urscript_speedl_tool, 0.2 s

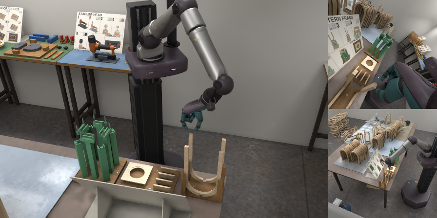R 93 794 1063, 0 100 0, -96 0 28, 14, tips 15 26 124, 15 67 125, 6 43 74, -10 40 66, -21 39 59. Base. Camera 1086, -1 55 83, 100 2 0

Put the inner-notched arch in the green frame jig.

speedl(in_tool([0.006, 0.001, 0.062, 0.00, 0.00, 0.00]), a=5)
rq_move(218)
set_thumb([0.000, 0.000, 0.000])
set_index([0.000, 0.000, 0.000])
set_middle([0.000, 0.000, 0.000])
set_ring([0.000, 0.000, 0.000])
set_little([0.000, 0.000, 0.000])
set_base([0.000, 0.000, 0.00])
